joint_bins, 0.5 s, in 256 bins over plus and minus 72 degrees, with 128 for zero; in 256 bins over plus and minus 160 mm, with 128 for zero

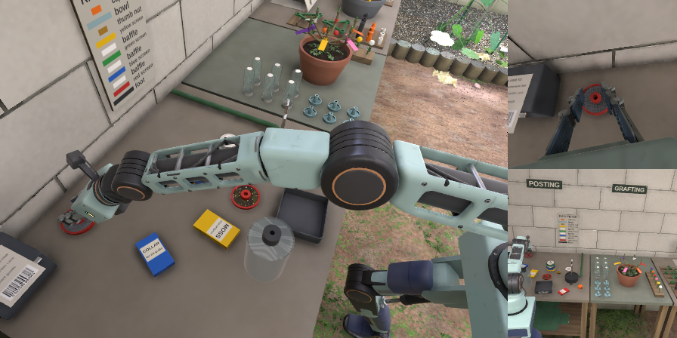R joints -2 80 9 37 -18 18 10, 916 76 57, 71 6 -70, 9 -100 0, 38. Torso joints 313. Base. Camera 468 301 666, 13 -62 -78, -95 -30 8

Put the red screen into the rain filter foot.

128 134 128 122 128 128 127 71 128 128 128 128
